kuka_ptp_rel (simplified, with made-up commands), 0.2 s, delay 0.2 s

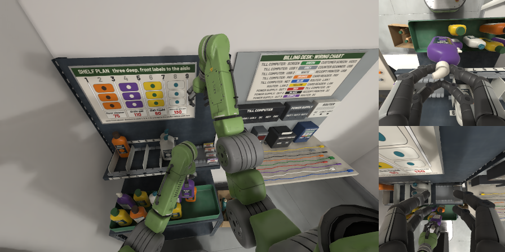R joints -8 41 80 17 117 151 -144, 648 -116 1386, 40 6 -91, 0 -100 -7, 45, tips 18 -30 147, 18 30 146, -18 30 147, -18 -30 147. L joints -35 -3 43 89 98 165 43, 456 -28 1069, 21 -2 -98, 5 100 -1, 20, tips 19 19 146, 18 -17 146, -18 -5 145, -18 5 145. Torso joints 837. Base. Camera 120 -10 1692, 75 -8 -65, -11 -99 0

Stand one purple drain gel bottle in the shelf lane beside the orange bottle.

R: PTP_REL {A1 0.02, A2 0.04, A3 -0.08, A4 0.02, A5 0.04, A6 -0.03, A7 0.02}
R: GRIP(44.5)
L: PTP_REL {A1 6.11, A2 -0.93, A3 11.28, A4 -9.54, A5 1.29, A6 -0.13, A7 -5.09}
L: GRIP(5.0)
